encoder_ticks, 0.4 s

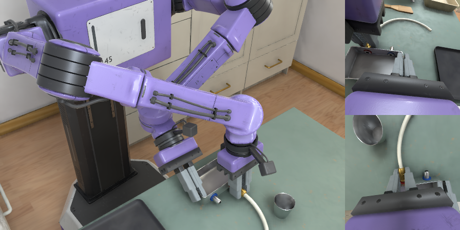R joints 110 7 56 80 90 72 48, 550 0 17, 13 0 -99, -6 -100 -1, 17. L joints 107 -3 57 105 16 85 97, 501 -87 23, 81 -10 -58, -13 -99 0, 6. Torso joints 654. Camera 843 -467 686, -57 51 -65, 66 75 0
3296,2127,2688,2957,3068,2870,2592,17,3265,2015,2694,3245,2232,3017,3156,6,654

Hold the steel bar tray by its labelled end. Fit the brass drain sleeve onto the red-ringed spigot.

3292,2119,2686,2942,3066,2872,2586,0,3263,1979,2699,3214,2257,3085,3166,0,654
